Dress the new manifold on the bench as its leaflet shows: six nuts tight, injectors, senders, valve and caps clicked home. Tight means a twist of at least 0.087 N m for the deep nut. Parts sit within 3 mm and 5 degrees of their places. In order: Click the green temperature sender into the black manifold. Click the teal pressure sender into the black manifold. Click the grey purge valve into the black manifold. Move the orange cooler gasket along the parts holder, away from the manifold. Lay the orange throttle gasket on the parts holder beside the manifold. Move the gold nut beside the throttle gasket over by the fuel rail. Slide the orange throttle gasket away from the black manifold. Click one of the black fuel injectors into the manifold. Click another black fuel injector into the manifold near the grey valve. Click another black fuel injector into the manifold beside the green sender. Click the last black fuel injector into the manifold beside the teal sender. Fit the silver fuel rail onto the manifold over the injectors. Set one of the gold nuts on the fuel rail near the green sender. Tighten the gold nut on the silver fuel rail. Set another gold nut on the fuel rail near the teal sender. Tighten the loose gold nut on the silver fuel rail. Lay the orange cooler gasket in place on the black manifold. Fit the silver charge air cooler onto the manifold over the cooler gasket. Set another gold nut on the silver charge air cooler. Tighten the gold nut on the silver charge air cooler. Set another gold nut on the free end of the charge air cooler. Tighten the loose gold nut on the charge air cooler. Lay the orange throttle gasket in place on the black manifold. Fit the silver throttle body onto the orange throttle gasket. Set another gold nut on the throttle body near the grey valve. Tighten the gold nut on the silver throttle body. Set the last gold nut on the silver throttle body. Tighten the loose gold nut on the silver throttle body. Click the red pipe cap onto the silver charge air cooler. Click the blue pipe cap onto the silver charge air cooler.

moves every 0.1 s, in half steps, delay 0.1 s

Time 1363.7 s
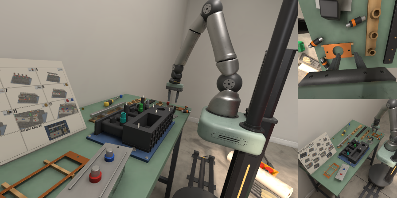C515 R550570500500600500408500539042e573433459

R500502500
R500512500500502500500
R500526498
R500532498
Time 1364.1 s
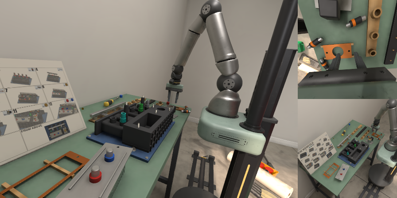C515 R550571500500600500408500539042e572434460

R500534500
R500530500
R500524500
R500512500
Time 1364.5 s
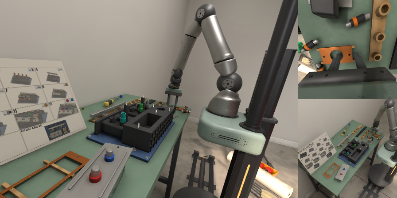C515 R550578499500600500408500540042e568437465

hold
R500500500
R500500500500500500460
R500500500500500500460
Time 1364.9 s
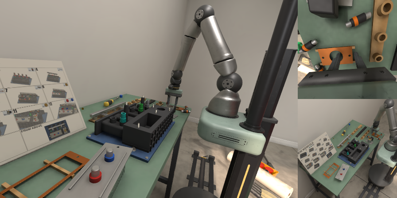C515 R550579499500600500408500540039e567438466

R500500500500500500471
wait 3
R500476500e509488478
R500452500e524476458
R500438500e538470453
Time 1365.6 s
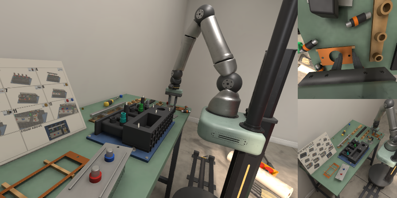C515 R550578499500600500408500540029e568437464

R500432502e543470455
R491426510
R479422518
R462412524
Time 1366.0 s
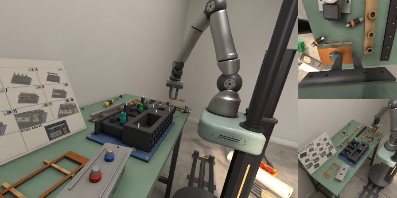C515 R549562500500600500408500540029e577431455

R447400525
R439396516
R432398503
R425402487
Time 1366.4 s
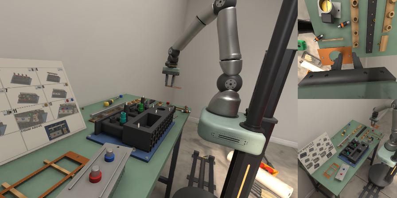C515 R539541505500600500408500540029e584428449

R422408474
R421416461
R417424450
R416432439
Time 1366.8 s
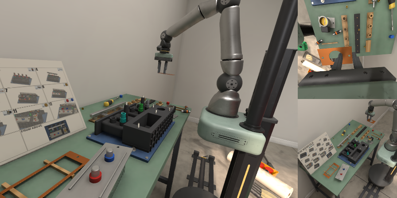C515 R522521500500600500408500540029e586427446

R418438429
R422444422500500502500
R423450418
R424456412
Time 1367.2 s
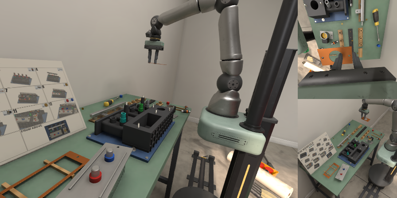C515 R504507485500600500408500540029e582428443

R425462407
R430466404
R433472400e457516473
R436476397e454518469
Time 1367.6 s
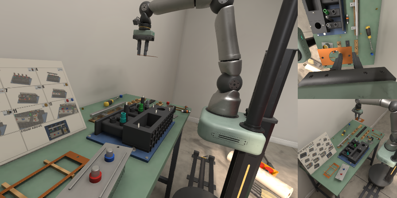C515 R488498464500600500408500540029e575430440

R437480393
R441484394
R443490392
R446494389
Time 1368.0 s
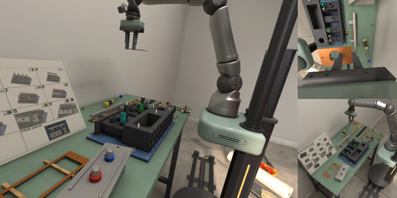C515 R474493441500600500408500540029e564434433

R448498387500496500500
R450504388500482500500
R452510388498468500500
R454518389498456500500
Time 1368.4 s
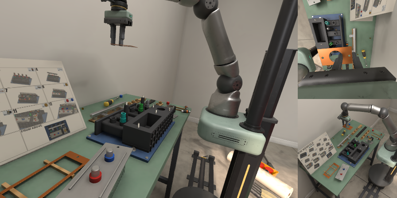C515 R463492416500600500406500534029e552442425

R457524387498446500500
R461532386498440500500
R464542391500438502500
R468550398500440502500
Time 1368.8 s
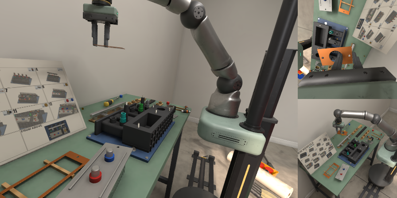C515 R453498392501600500400501496029e538456416

R473556403498440500500
R479568413498438500500
R486578421498436501500
R494580431498438501500
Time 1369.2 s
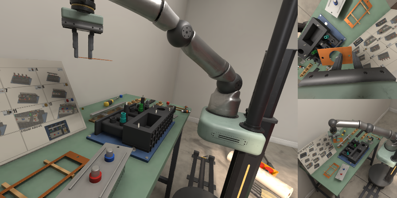C515 R447511370501600499413501451029e527478404

R499586444500440500500
R505594454500442500500
R516602465498450501500
R526608477498462501500e525450500
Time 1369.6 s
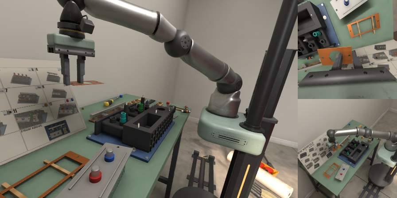C515 R447530357501600499444500417029e526485398

R536612494500480500500
R542610506500494500500
R542594514
R534574514
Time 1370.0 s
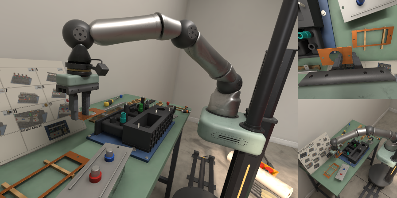C515 R454555355501600499460499408029e531475399

R519558508
R505550503
R500546500
R498536500
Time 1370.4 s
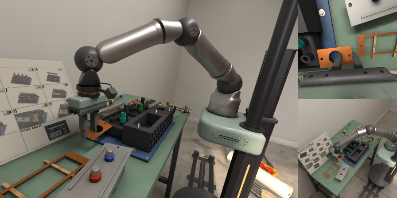C515 R459569357501600499460500408029e531475399

R500518502
R500504500
hold
hold
hold
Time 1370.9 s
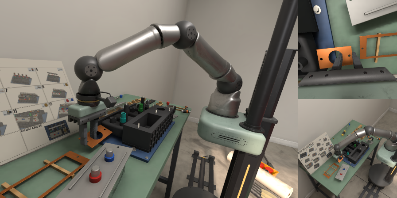C515 R459573357501600499460499408029e530477399

hold
hold
R500498500
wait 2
R500504498493500494500
R502508499486500489500
R502514500481500483500
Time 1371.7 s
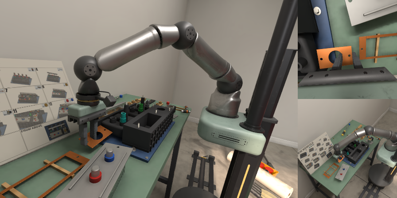C515 R459574357504600495460497408029e529478400

R504516499478500479500
R503514503480500481500
R504506507486500489500
R507502512493500496500
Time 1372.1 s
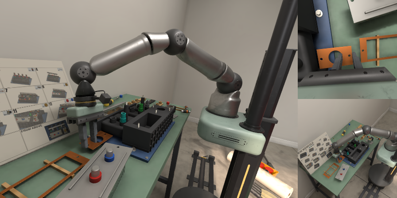C515 R460577357517597481459489409029e523483407

R507502514
R507502516
hold
hold
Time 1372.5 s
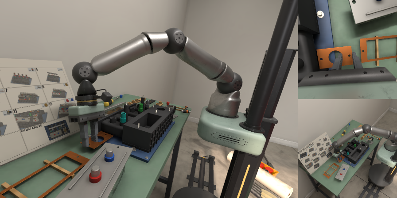C515 R460576357517596477460486410029e523482410

R507504516505500497500
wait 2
R509504523
R512504527
R513506534
R516506537e504490501
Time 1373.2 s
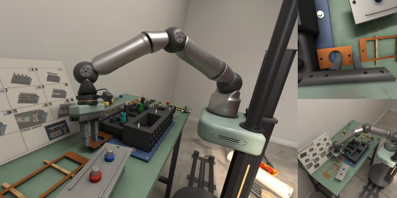C515 R460576357516596476460484410029e523481411

R516508539
hold
hold
R513510532
R510510527
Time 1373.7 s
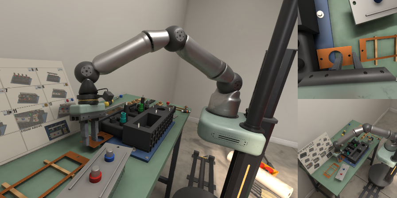C515 R460576357515596475460483410029e523480411

R508508520
R506508518
R506506518
hold
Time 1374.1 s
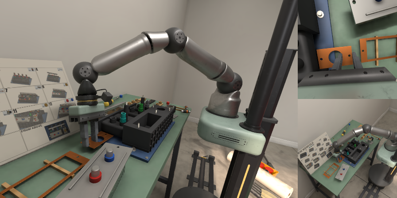C515 R460576357517596477460485410029e523482410

hold
R506504518505500497510
R506504518505500497509
hold
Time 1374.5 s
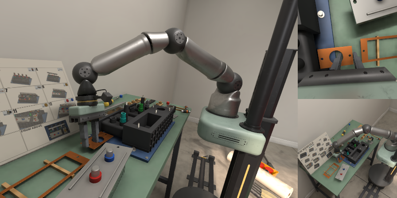C515 R461577359518596478459487409039e523482409

hold
hold
hold
R500486502500502500500
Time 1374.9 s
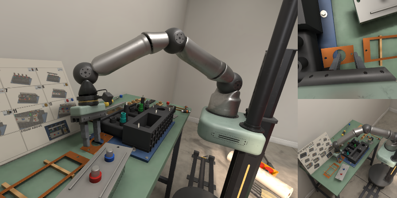C515 R461577360518596479459488409038e523482410

R501472502500506498462
R503476505505522495500
R503488505510542492500
R503494505514562491500
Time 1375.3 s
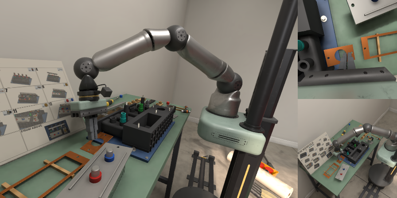C515 R461573360518596480448492415000e524479410

R503494507517576488500
R503496505517582488500
R501496504517584488500e519488472
R503496505517584488500
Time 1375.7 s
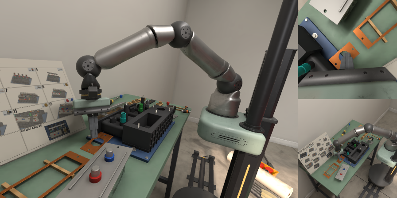C515 R462572361515597482410506457000e527476406

R503498505517584488500
R503498507517586490500
R501496506516586492500
R503498507514586491500
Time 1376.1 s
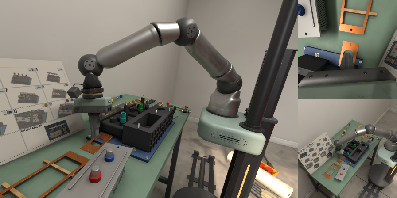C515 R462571363513598485404516521000e531474400

R503500507514584491500
R503498507514584491500e517498471
R503498505512586493500
R505500505512586493500
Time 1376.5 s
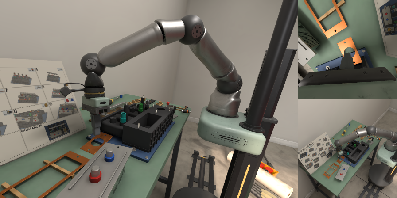C515 R463570364511599488437516576000e534473395

R503500507512586493500
R503500507512586494500
R503500507511586496500e519502472
R503500507511586496500
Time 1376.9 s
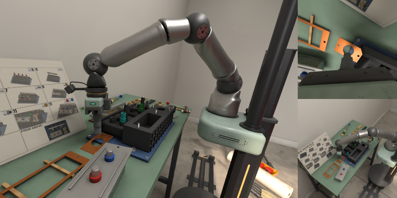C515 R464570365508599491498510600000e538472390

R503502507509586496500
R502502509509586496500
R503500507509586498500
R503500505509586498500e519508470
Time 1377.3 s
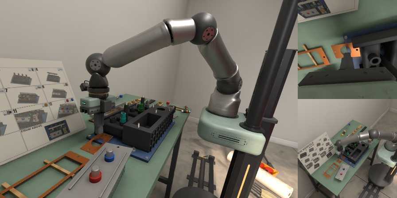C515 R464571367506600494559502580000e541473385

R503502507509586498500
R503504507506586499500
R503502507506588501500
R503502507506588501500
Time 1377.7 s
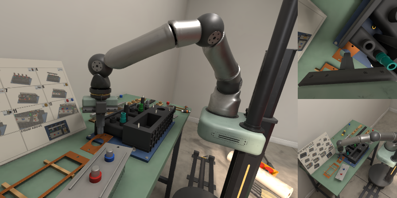C515 R465571369503600496596498527000e545475379

R503504507506586501500e517516471
R503504507506578501500
R503506505504568501500
R503510507501546502500
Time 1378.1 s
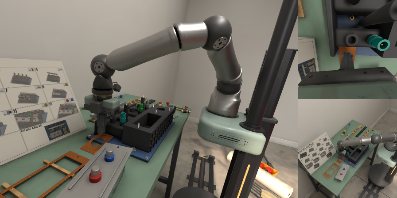C515 R465572370501600499594499466000e548478373

R504514509501524502500
R504508507
hold
R500500500
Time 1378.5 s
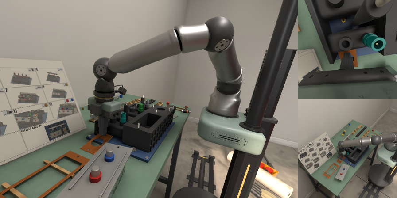C515 R466574371500600500587500451000e549479372

hold
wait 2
R500506500
R500512500
R500516502
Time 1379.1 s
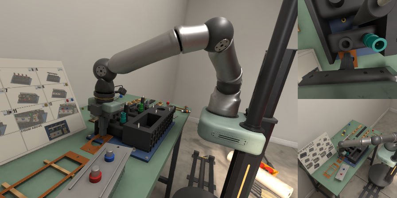C515 R466575371500600500587500451000e549479372

R500516502
R501516502
R501514502
R503508507
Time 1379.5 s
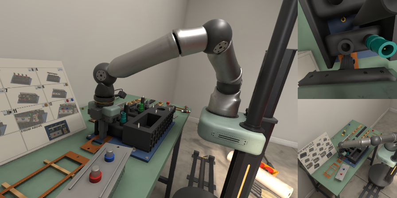C515 R466578372500600500587500451000e548481371

R502504511
R503504513500500498500
R503502513
R502496509
